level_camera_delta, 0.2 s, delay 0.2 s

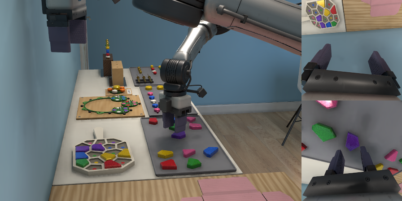R 72 450 1145, 0 100 0, 64 0 -77, 42. L -170 134 819, 0 100 0, -14 0 -99, 94. Base. Camera 1345, 0 31 95, 100 0 0

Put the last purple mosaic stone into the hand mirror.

R514509506501494500500 L500500500500500500500 B500500500
